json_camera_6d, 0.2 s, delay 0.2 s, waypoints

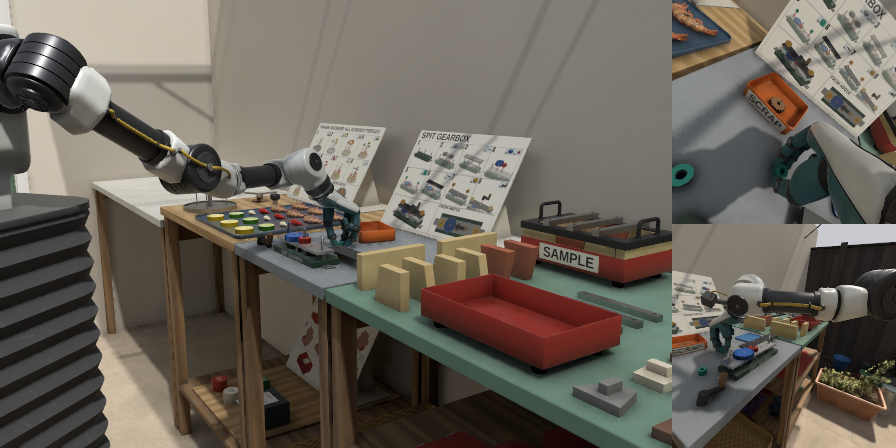R 11 42 1612, 1 98 21, 86 -12 50, 12, tips 15 32 124, 24 57 126, 6 61 125, -10 40 65, -21 39 58. Base. Camera 386, -1 -98 -20
{"arm": {"position": [0.011, 0.042, 1.612], "rotation": [-0.513, -0.171, 0.841, 0.858, -0.116, 0.500], "gripper": 0.012, "thumb": [0.015, 0.032, 0.124], "index": [0.024, 0.057, 0.126], "middle": [0.006, 0.061, 0.125], "ring": [-0.010, 0.040, 0.065], "little": [-0.021, 0.039, 0.058]}, "base": [0.000, 0.000, 0.000]}

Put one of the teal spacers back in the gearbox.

{"arm": {"position": [0.001, -0.009, 1.567], "rotation": [-0.506, -0.171, 0.845, 0.862, -0.117, 0.493], "gripper": 0.000, "thumb": [0.016, 0.042, 0.122], "index": [0.023, 0.051, 0.124], "middle": [0.006, 0.056, 0.124], "ring": [-0.010, 0.040, 0.061], "little": [-0.020, 0.039, 0.055]}, "base": [0.000, 0.000, 0.000]}
